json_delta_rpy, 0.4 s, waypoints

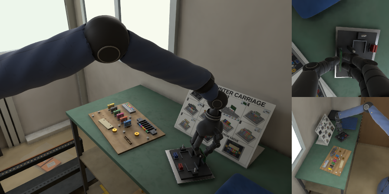R -142 -1121 62, 3 9 -100, 29 95 9, 5, tips 0 -13 176, 15 13 178, -15 14 178. Base. Camera -692 -567 736, 79 -39 -47, -45 -89 -1

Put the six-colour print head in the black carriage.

{"arm": {"position": {"x": 1.4, "y": -0.4, "z": 8.2}, "grip": 0.15, "thumb": {"thumb_x": 0.0, "thumb_y": -12.6, "thumb_z": 0.0}, "index": {"index_x": 0.0, "index_y": 11.1, "index_z": 0.0}, "middle": {"middle_x": 0.0, "middle_y": 10.1, "middle_z": 0.0}}, "base": {"forward": 0.0, "left": -0.1, "turn_left": 0.0}}
